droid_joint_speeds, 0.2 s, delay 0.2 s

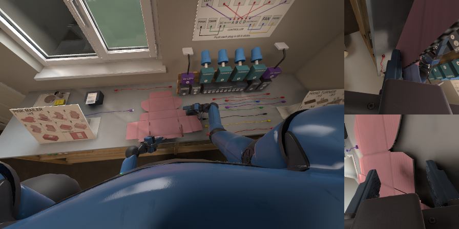R joints 22 21 47 60 -76 -30, 574 -215 46, 36 76 -54, -2 -57 -82, 69. L joints -12 -29 114 48 -53 70, 337 28 110, 41 -69 -59, 83 1 56, 6. Torso joints 759. Base. Camera 95 -11 887, 47 -8 -88, -16 -99 0

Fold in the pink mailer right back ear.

[-0.23, -0.14, 0.19, 0.04, 0.16, 0.15, 0.26, 0.02, 0.01, -0.01, 0.01, -0.02, -0.02, 1.00, 0.000, -0.001, 0.000, 0.00]
